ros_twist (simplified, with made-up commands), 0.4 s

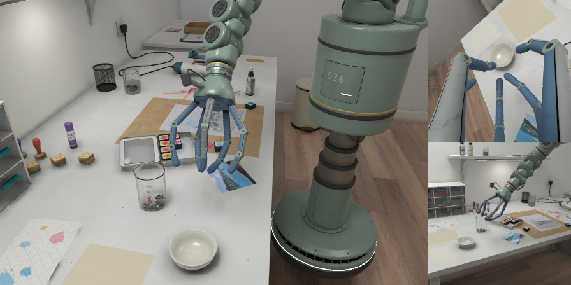R 725 -22 150, 60 36 -72, -61 -38 -70, 22, tips 0 -20 191, 55 -18 191, 9 12 192, -9 13 191, -55 -18 191. Camera 1143 381 553, -64 -58 -51, -67 74 0

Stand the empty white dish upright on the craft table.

finished: true
